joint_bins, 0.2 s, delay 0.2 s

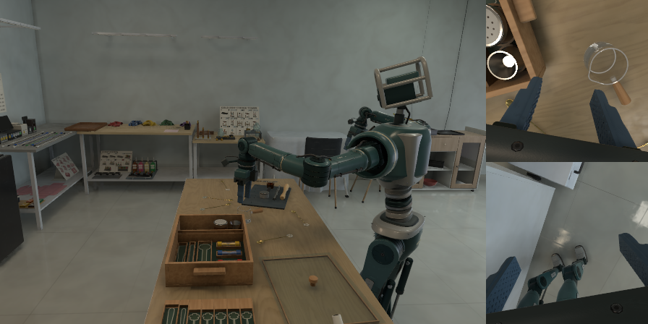R joints 100 89 -82 120 -82 91 -136, 372 -376 1164, 21 11 -97, -19 -97 -15, 110. L joints 70 84 -62 92 -93 95 24, 410 519 1099, 5 1 -100, 28 -96 0, 55. Torso joints 503. Base. Camera -415 1499 1577, 63 -74 -25, -76 -65 2

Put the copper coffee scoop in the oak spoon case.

128 128 128 128 128 128 128 255 128 108 130 132 124 130 124 127 128 128 128 128
